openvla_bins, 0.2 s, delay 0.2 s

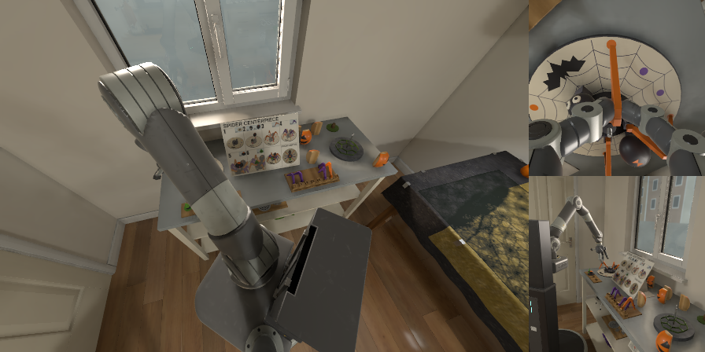R -419 -13 899, -3 42 90, -92 -38 14, 1, tips 0 -13 175, 30 99 175, 0 11 177, -30 103 173. Base. Head -63 53. Camera 828, 0 -60 -80

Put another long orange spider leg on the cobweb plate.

128 131 132 128 128 128 0 128 128 128 128 128 128 128 128 128 128 128 128 128 128 128 128 128
